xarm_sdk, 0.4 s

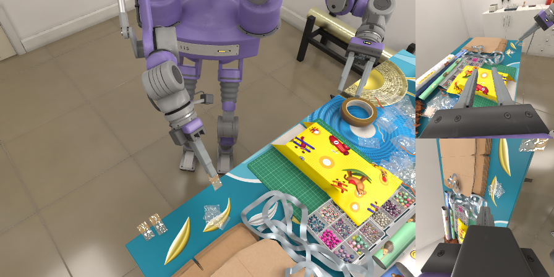R 597 77 863, 44 48 -76, -51 -56 -65, 0. L 374 401 948, 87 -31 -38, -35 -94 -4, 32. Camera 1004 118 1537, -60 -7 -80, -11 99 0
right.set_servo_cartesian([596.8, 77.3, 862.5, -139.3, 0.0, -42.4])
right.set_gripper_position(0)
left.set_servo_cartesian([374.4, 401.3, 947.9, -174.3, -67.6, -25.5])
left.set_gripper_position(339)

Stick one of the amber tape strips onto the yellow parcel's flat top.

right.set_servo_cartesian([545.1, 159.0, 865.7, -139.1, 0.2, -43.3])
left.set_servo_cartesian([394.2, 412.8, 915.0, -166.6, -53.0, -40.0])
left.set_gripper_position(152)
